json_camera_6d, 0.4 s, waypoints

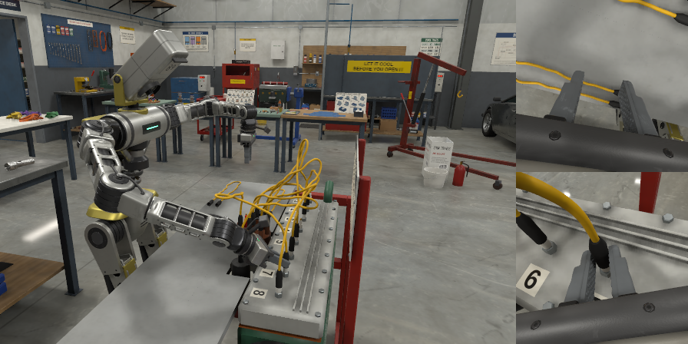R 72 252 1039, 79 45 41, 32 27 -91, 17. L -45 -57 1641, -2 96 28, -16 28 -95, 41. Base. Camera 610, 2 -96 -28
{"right": {"position": [0.072, 0.252, 1.039], "rotation": [0.524, -0.849, -0.070, 0.315, 0.270, -0.910], "gripper": 0.017}, "left": {"position": [-0.045, -0.057, 1.641], "rotation": [0.986, 0.061, -0.153, -0.164, 0.278, -0.947], "gripper": 0.041}, "base": [0.000, 0.000, 0.000]}

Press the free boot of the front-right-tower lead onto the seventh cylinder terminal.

{"right": {"position": [0.069, 0.274, 1.045], "rotation": [0.560, -0.827, -0.056, 0.317, 0.276, -0.907], "gripper": 0.000}, "left": {"position": [-0.042, -0.056, 1.639], "rotation": [0.986, 0.065, -0.152, -0.164, 0.279, -0.946], "gripper": 0.041}, "base": [0.000, 0.000, 0.001]}
